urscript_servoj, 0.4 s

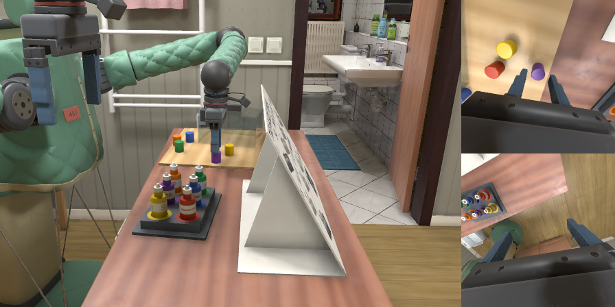R joints 11 113 6 99 116 -102 11, 557 -684 318, 0 0 -100, 0 -100 0, 110. L joints 106 25 -98 114 102 -83 93, 621 -62 58, 0 0 -100, 9 -100 0, 43. Torso joints 469. Camera 882 -1206 453, -18 93 -34, 98 19 1
servoj([0.1859, 1.9778, 0.1077, 1.7263, 2.0211, -1.7848, 0.1888]) # right
rq_move(0) # right
servoj([1.8477, 0.4349, -1.7070, 1.9960, 1.7882, -1.4511, 1.6178]) # left
rq_move(155) # left
set_torso([0.469])

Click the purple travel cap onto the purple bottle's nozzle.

servoj([1.8177, 0.4328, -1.7321, 2.0040, 1.7465, -1.4249, 1.6274]) # left
